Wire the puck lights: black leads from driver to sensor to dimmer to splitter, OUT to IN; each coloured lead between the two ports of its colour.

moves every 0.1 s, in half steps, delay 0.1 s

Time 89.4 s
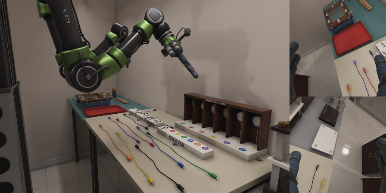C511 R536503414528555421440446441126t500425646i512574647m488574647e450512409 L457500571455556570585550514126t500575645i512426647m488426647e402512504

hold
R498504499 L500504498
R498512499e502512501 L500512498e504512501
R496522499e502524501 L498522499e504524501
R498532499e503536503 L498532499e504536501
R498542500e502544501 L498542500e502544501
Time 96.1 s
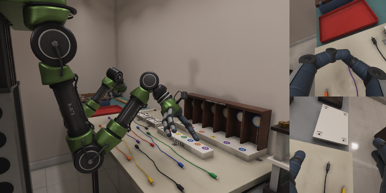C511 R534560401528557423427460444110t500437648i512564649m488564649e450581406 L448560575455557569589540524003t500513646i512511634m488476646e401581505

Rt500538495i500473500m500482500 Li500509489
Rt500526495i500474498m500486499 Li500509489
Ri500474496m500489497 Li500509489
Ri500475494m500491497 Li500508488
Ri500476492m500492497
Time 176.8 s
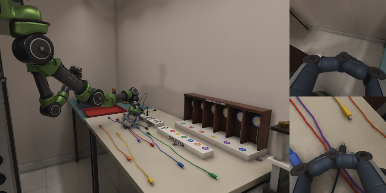C511 R474603541463568436408464515000t500491644i512478597m488525646e429550508 L336560646423557527555539573000t500511645i512521598m488475646e342581563

Rt500529479m500477491
Rt500526477m500477491
Rt500524476m500475491
Rt500523475
Rt500522474
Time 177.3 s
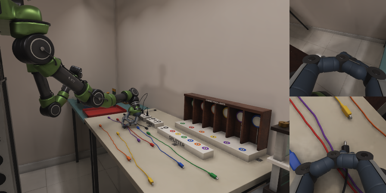C511 R474603541463568436408464515000t500508633i512480597m488526648e429551508 L336560647423557527555539574000t500511645i512521598m488475646e342581563

Rt500521474
Rt500519473m500479491
Rt500517482m500487494
Rt500514487m500486493
Rt500513489m500485492
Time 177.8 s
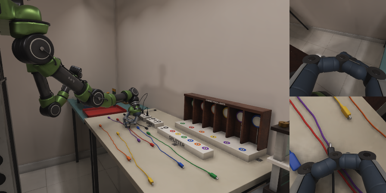C511 R474603541463568436408464515000t500515626i512482595m488507642e429550508 L336560646423557527555539574000t500511645i512521598m488475646e342581563

Rt500512488m500484491
hold
R500496498m500486492
R500486498
R499482496
R499484496t500513488
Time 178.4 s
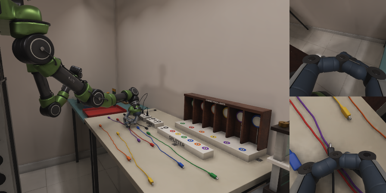C511 R474602541463568436408464515000t500514628i512482596m488503640e429550508 L336560647423557527555539573000t500511645i512521598m488475646e342581563

hold
hold
hold
Rt500499504m500496501
Rt500481515m500517505
Rt500476516m500519505
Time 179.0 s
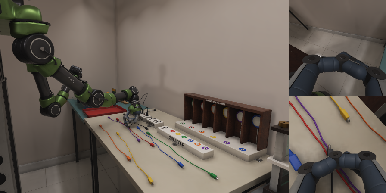C511 R474601541463568436408464515000t500513631i512482596m488504642e428551508 L336560647423557527555539574000t500511645i512521598m488475646e342581563

Rt500478513
Rm500513502
Rt500487505
Rt500483506
Rt500479506
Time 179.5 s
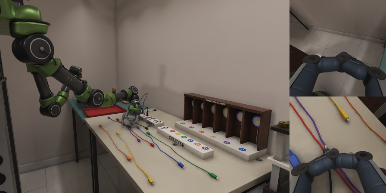C511 R474600541463568436408464515000t500493644i512478597m488523646e428551508 L336560646423557527555539574000t500511645i512521598m488475646e342581563

Rt500479505
Rt500489502
Rt500499500
Rt500512497
Rt500524492
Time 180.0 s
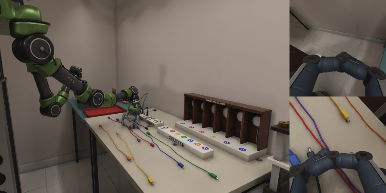C511 R474601541463568436408464515007t500478649i512478597m488524646e428551508 L336560646423557527555539573000t500511645i512521598m488475646e342581563

Rt500523492
Rt500507497
R498492499t500495502
R500484500t500491504
R503472505502500500500
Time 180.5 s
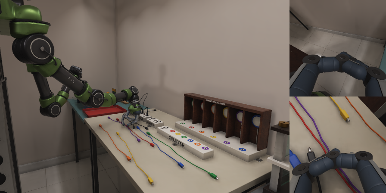C511 R474600541463568436408464515000t500494644i512478597m488524646e428551508 L336560647423557527555539574000t500511645i512521598m488475646e342581563

R508462515
R512462522
R513468530t500499500
R513480530
R512488524
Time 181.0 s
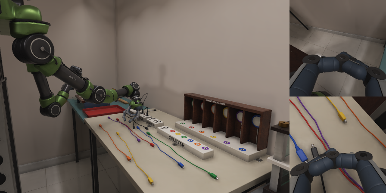C511 R476594545463568437408464515000t500490646i512478597m488524646e430546511 L336560646423557527555539573000t500511645i512521598m488475646e342581563

R508494515
hold
R500498502
hold
hold
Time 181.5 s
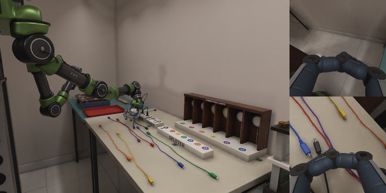C511 R477593548463568437408464515000t500489646i512478597m488524646e433540515 L336560646423557527555539573000t500511645i512521598m488475646e342581563

hold
R504500501500492502500
R509500504499480502500
R512500507495466503500
R513502509492454502500
R511502510488446501500
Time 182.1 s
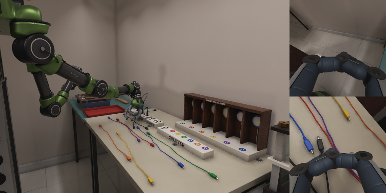C511 R479593549468567433407463506000t500489646i512478597m488524646e432539516 L336560646423557527555539574000t500511645i512521598m488475646e342581563

R511504510488444501500
R510502508488448501500
R510502508488454501500
R510502506490464500500
R510500506491474498500
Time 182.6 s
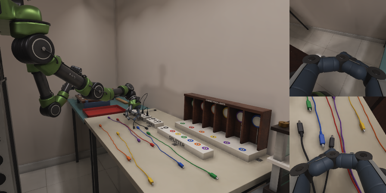C511 R482594552496560420411461475000t500489646i512478597m488524646e426543517 L336560647423557527555539574000t500511645i512521598m488475646e342581563

R509500502496486499500
hold
hold
hold
hold
R498502490
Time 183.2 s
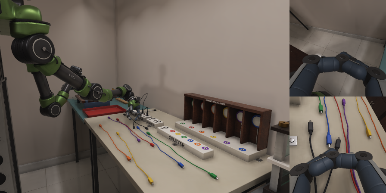C511 R484594553505557418415460467000t500489646i512478597m488524646e425544517 L336560647423557527555539573000t500511645i512521598m488475646e342581563

R500506482
R501514469
R501518463
R500524459501500498500
R501526463
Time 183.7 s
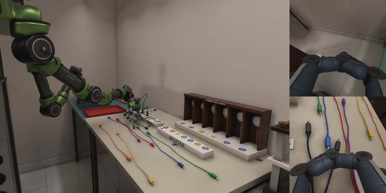C511 R484596549505557418415460467000t500489646i512478597m488524646e424548513 L336560647423557527555539573000t500511645i512521598m488475646e342581563

R503528468
R503526477
R500524484
R500518490
R499512494
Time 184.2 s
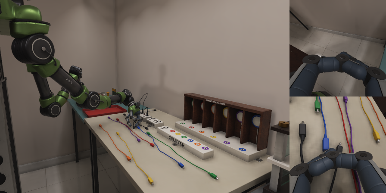C511 R485602543506558419414461466000t500490645i512478597m488524646e422554508 L336560647423557527555539574000t500511645i512521598m488475646e342581563

hold
Rt500498501
Rt500496501
Rt500495502
Rt500493502
Rt500497501m500485499
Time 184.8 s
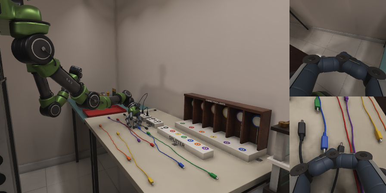C511 R485603543506558418414461466000t500490645i512478597m488524646e422554508 L336560646423557527555539573000t500511645i512521598m488475646e342581563

Rt500498501m500477491
Rt500499501m500477491
Rt500509496m500478489
Rt500518491m500479488
hold
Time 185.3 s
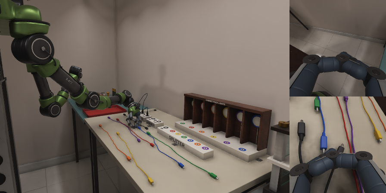C511 R485603543506557418414461466000t500490645i512478597m488511643e422554508 L336560646423557527555539574000t500511645i512521598m488475646e342581563

hold
Rt500515492m500478488
Rt500515493
hold
hold
R503476503
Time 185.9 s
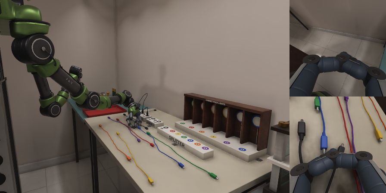C511 R485603543506558418414461466000t500492644i512478597m488512643e422554508 L336560647423557527555539574000t500511645i512521598m488475646e342581563

R507452511502500500500
R512432516516508490500
R514428515532516480500
R515436511547524472500
R514444509554526468500
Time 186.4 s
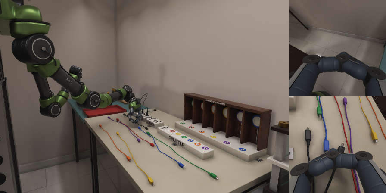C511 R486595546506564423411468467000t500492644i512478597m488512643e423554508 L336560647423557527555539573000t500511645i512521598m488475646e342581563

R516454508558528467500
R516458508558528467500
R518464508558528469500
R520468507558526469500
R523472509561526471500
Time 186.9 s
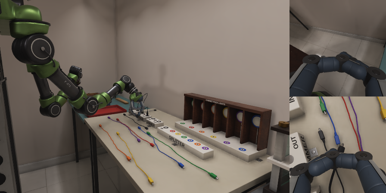C511 R490585549511588454402501479000t500492644i512478597m488512643e421560501 L336560646423557527555539574000t500511645i512521598m488475646e342581563

R525474508561524473500
R527478508563524472500
R531482509563524472500
R531488511564522474500
R534492512564520476500
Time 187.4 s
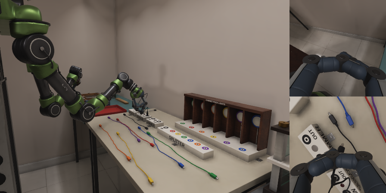C511 R496580552526596494404526504000t500492644i512478597m488512643e419567492 L336560646423557527555539574000t500511645i512521598m488475646e342581563

R538498513564520476500
R545504516562518477500
R555514522549514482500
R562528528532508488500
R556534528517504494500
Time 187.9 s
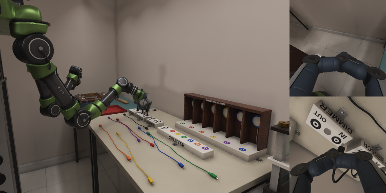C511 R505580557543585530411533531000t500492644i512478597m488512643e415572484 L336560646423557527555539574000t500511645i512521598m488475646e342581563

R544536522
R525524510
hold
R502502500
hold
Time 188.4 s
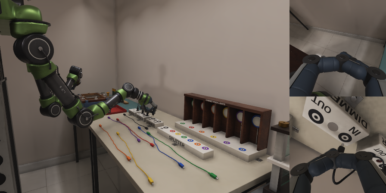C511 R514587561545582536413533535000t500492644i512478597m488512643e419571485 L336560647423557527555539573000t500511645i512521598m488475646e342581563

hold
hold
R500504498502500500500
R498510499
R498516499503500497500
R498516500
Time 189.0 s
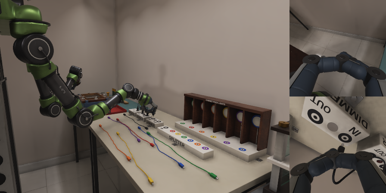C511 R514587562546581536413533536000t500492644i512478597m488512643e418571485 L336560646423557527555539573000t500511645i512521598m488475646e342581563

R500518500
R500518498
R500518498
R500516498502496500500
R501518496500478502500
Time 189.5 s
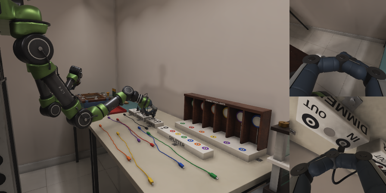C511 R514591562547580537413534536000t500492644i512478597m488512643e418571484 L336560646423557527555539574000t500511645i512521598m488475646e342581563

R503520495500464502500
R501520496500484502500
R498518499500520500500
R494518501498550500500
R493518504498556500500
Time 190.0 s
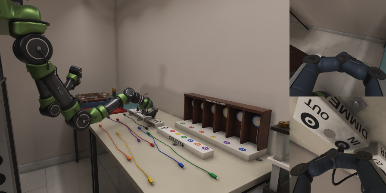C511 R514592562543580542410534529000t500492644i512478597m488512643e417572482 L336560646423557528555539574000t500511645i512521598m488475646e342581563

R498514500498524500500
R503508497498486500500
R502506493498474500500
R502504493500480500500
hold
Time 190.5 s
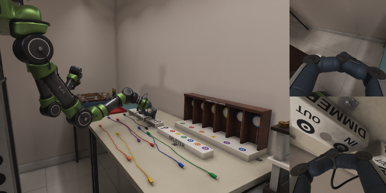C511 R514594562548580536414534539000t500492644i512478597m488511642e417571484 L336560647423557528555539573000t500511645i512521598m488475646e342581563

hold
hold
hold
hold
hold
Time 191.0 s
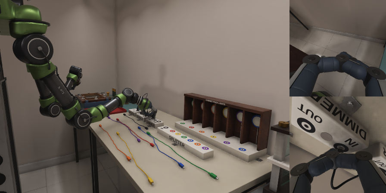C511 R514594562547580538413534536000t500492644i512478597m488511642e417572483 L336560647423557527555539574000t500511645i512521598m488475646e342581563

hold
hold
hold
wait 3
R503510495499478502500
R505514495498464500500
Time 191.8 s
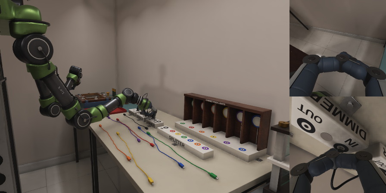C511 R514594562546580538413534535000t500492644i512478597m488511642e417572483 L336560646423557527555539574000t500511645i512521598m488475646e342581563

R503514495500484500500
R498512499500520500500
R494510501500550502500
R495510503498556500500
R498508500498524500500
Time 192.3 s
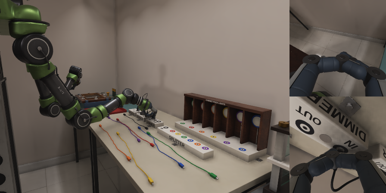C511 R514595562548580536414533539000t500492644i512478597m488511642e417572483 L336560646423557528555539574000t500511645i512521598m488475646e342581563

R501506496498486500500
R502504493500474500500
hold
hold
hold
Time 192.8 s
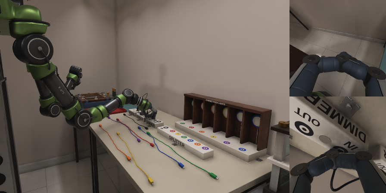C511 R514595562547580537413534537000t500492644i512478597m488511642e417572484 L336560646423557528555539574000t500511645i512521598m488475646e342581563

hold
hold
R500508498
R500514498
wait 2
R501504496
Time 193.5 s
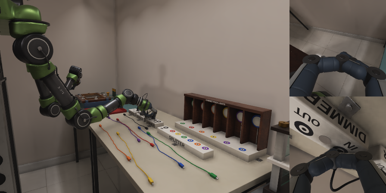C511 R514595562547580538413534537000t500491644i512478597m488511642e417572483 L336560646423557528555539574000t500511645i512521598m488475646e342581563

R501498496
R499496496
hold
hold
hold
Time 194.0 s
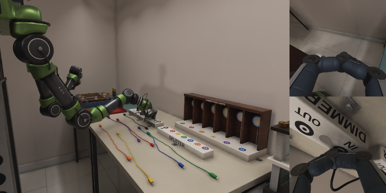C511 R514595562547580537413534536000t500492644i512478597m488511642e417572483 L336560647423557527555539573000t500511645i512521598m488475646e342581563

Rt500495502m500512499
Rt500493503m500510497
R500498498t500491503m500510497
Rt500494502m500513498
Rt500501500m500508504
Rt500505498m500502504
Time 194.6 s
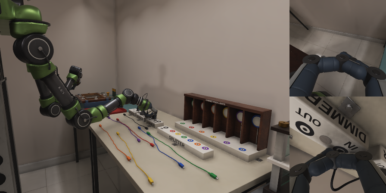C511 R514595562547580537413534536000t500484647i512478597m488522639e417572483 L336560646423557527555539574000t500511645i512521598m488475646e342581563

Rm500496504
Rm500493504
Rm500490503
Rt500501500m500491503
Rm500497503
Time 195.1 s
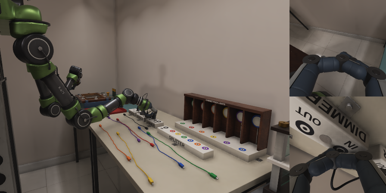C511 R514595562547580537413534536000t500488646i512478597m488520645e417572483 L336560646423557527555539574000t500511645i512521598m488475646e342581563

Rm500506503
Rm500516502
Rm500515500
R493492489m500511498
R482478476m500510497
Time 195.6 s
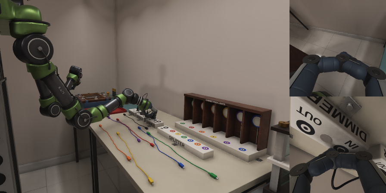C511 R514595562547580537413534536000t500489646i512478597m488520647e417572483 L336560646423557528555539574000t500511645i512521598m488475646e342581563

R465458459496498501500m500511497
R450438446490496502500m500503500
R446436447476490504500m500497502
R455446459459484508500m500494502
R469460475445478511500
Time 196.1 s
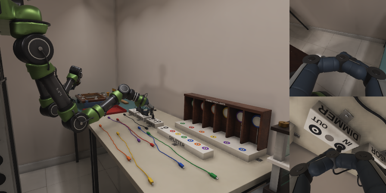C511 R507586554545583534412535532000t500489646i512478597m488530645e413575479 L336560646423557527555539574000t500511645i512521598m488475646e342581563

R477470483437476513500m500497501
R482476486435474514500
R480478486435472514500
R480480486436470516500m500499500
R480484486438470515500
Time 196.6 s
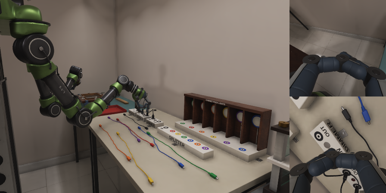C511 R502580549534594501406534501000t500489646i512478597m488525647e417570487 L336560647423557527555539573000t500511645i512521598m488475646e342581563

R481494488438468517500
R484506492438468517500
R488514495440468517500
R491524498440466517500
R496526501443464518500
